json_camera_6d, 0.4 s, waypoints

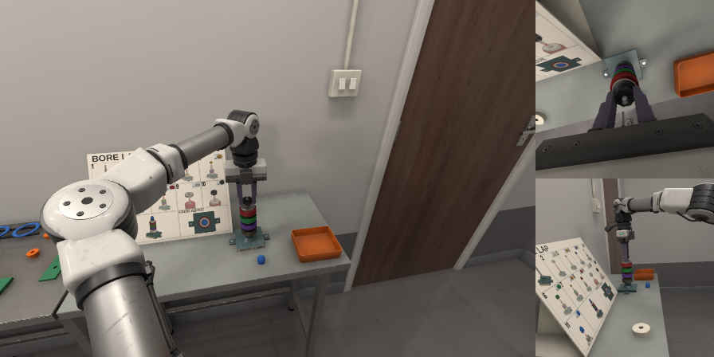R -60 61 673, 0 87 49, 99 -6 11, 27. Base. Camera 552, 0 -87 -50
{"arm": {"position": [-0.060, 0.061, 0.673], "rotation": [-0.127, -0.490, 0.862, 0.992, -0.064, 0.109], "gripper": 0.027}, "base": [0.000, 0.000, 0.000]}

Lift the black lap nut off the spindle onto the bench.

{"arm": {"position": [-0.060, 0.059, 0.670], "rotation": [-0.771, -0.312, 0.555, 0.637, -0.374, 0.674], "gripper": 0.000}, "base": [0.000, 0.000, 0.000]}
